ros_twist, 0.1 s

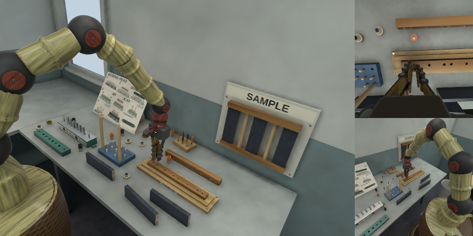R 582 -253 93, 0 0 -100, -20 -98 0, 9. Base. Camera -219 -688 812, 80 35 -48, 44 -89 9

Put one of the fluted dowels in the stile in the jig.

twist: {linear: {x: 0.002, y: -0.001, z: -0.024}, angular: {x: 0.00, y: 0.00, z: 0.00}}
gripper: {position: 0.006}
cmd_vel: {linear: {x: 0.000, y: 0.000}, angular: {z: 0.00}}
